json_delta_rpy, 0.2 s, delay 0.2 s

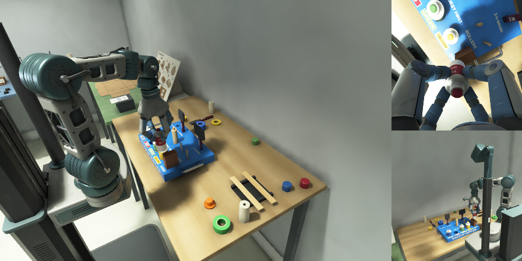R 317 -39 205, 1 -2 -100, 26 -96 2, 35, tips 0 -26 156, 27 0 156, 0 28 156, -27 0 157. Base. Camera 132 -776 676, 35 77 -53, 88 -46 -8

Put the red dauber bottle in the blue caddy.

{"arm": {"position": {"x": 4.3, "y": 44.9, "z": 0.9}, "rotation": {"roll": -0.5, "pitch": -0.2, "yaw": 6.7}, "grip": 0.12}}
